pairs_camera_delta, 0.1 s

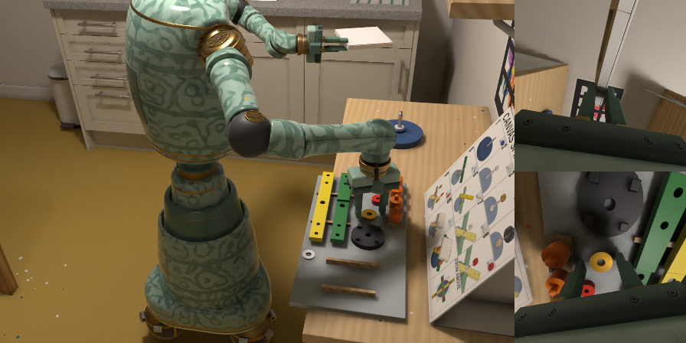R 270 94 1307, 5 82 58, -99 12 -9, 48. L 281 -412 1774, 100 1 -4, -2 -82 -57, 15. Base. Camera 870, -5 -82 -57

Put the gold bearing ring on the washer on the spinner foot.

R: position x=+0 y=+5 z=+3 rotation rx=+0.0 ry=+0.1 rz=-0.1 | L: position x=+0 y=+0 z=+0 rotation rx=+0.1 ry=+0.1 rz=-0.1 grip=-8 | base forward=+0 left=+0 turn_left=+0.0
